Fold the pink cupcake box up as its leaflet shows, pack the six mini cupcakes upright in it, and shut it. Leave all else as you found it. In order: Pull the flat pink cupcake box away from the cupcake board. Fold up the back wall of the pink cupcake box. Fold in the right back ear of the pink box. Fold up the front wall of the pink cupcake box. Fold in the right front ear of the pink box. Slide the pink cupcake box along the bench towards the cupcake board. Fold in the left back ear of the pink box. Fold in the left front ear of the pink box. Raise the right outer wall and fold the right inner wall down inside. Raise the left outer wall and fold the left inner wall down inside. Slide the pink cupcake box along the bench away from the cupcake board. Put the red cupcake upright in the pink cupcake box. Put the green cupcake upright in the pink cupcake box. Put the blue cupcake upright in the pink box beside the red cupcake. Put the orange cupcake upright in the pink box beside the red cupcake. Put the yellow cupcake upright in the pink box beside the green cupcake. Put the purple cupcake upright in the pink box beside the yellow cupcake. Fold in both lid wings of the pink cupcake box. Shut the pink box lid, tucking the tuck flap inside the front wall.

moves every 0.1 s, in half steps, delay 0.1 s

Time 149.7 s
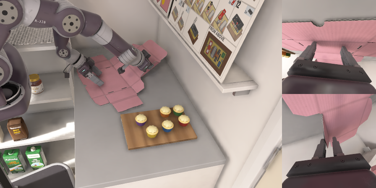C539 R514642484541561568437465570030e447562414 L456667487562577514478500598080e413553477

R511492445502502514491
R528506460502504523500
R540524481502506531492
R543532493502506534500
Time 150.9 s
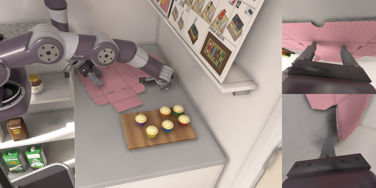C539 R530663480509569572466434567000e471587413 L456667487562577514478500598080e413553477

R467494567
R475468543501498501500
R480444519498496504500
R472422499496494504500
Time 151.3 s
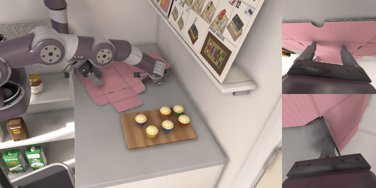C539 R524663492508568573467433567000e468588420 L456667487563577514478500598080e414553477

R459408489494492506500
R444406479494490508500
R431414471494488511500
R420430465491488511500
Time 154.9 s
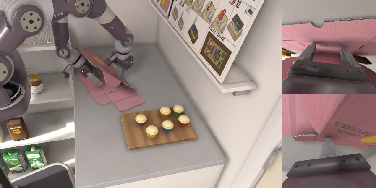C539 R480657482489597521416480550000e450554432 L456667487562577514479500598080e413553477

R486464483511530517500
R488464484511530517500
R489462486512528519500
R493460487512526519500
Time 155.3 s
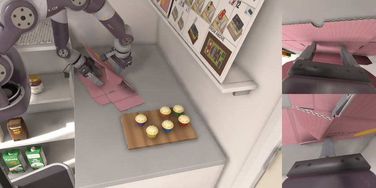C539 R477649478484593532432466565000e450547426 L456667487562577514479500598080e413553477

R500460489515526519500
R509462489516526517500
R524464494519526515500
R540468498521524510500
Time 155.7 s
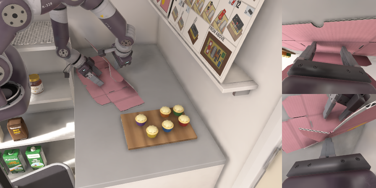C539 R478640475480587546452451572000e450541419 L456667487562577514479500598080e413553477

R565472507524520502500
R586482512524518494500
R592502498521516491500
R588526480516514491500
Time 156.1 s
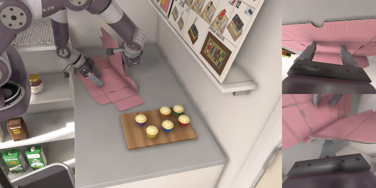C539 R491635476486577563465437569000e455544414 L456667487562577514479500598080e413553477

R577546462513512490500
R563560459513510493500
R547574480513508493500
R534584507511508495500
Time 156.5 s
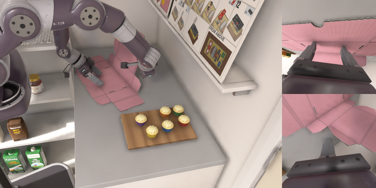C539 R508643470496570572468431565000e464556408 L456667487562577514479500598080e413553477

R522588529511508497500e528590518 Le501508499
R513584540510506499500
R505554528507504499500
R500518511
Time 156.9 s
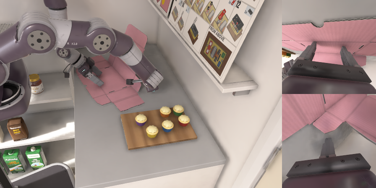C539 R514662475500563577470426560000e470575410 L456667487562577514479500598080e413553477

hold
hold
hold
hold
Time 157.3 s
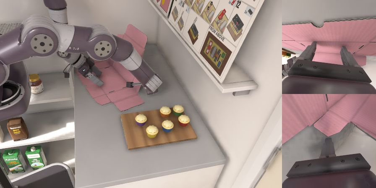C539 R514664476501562578470425560000e470578411 L456667487562577514479500598080e413553477

R499500501
R500500503
hold
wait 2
R468500484500496497500 L497510500
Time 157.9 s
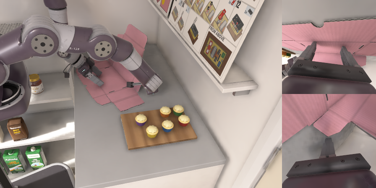C539 R515664476501562578470425560000e470579411 L456667487562577514479500598080e413553477

R436500470500492492500 L497512500
R420498474503494486500
R415500486503496483500
R426502504501496477500
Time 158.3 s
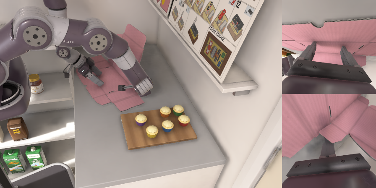C539 R504664472502561579464427558000e466572410 L456667487563577514479500598080e413554477

R442500517498494472500
R457500521491492473500
R468500522484490477500
R477500522479488478500
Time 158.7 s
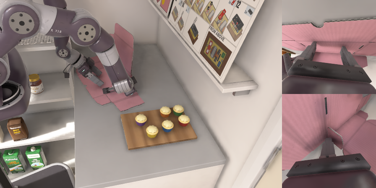C539 R491664473511562578448437558000e458567413 L456667487563577514479500598080e413554477

R478498523478486480500
R479498528478486482500
R485498531476486484500
R491498537476484487500
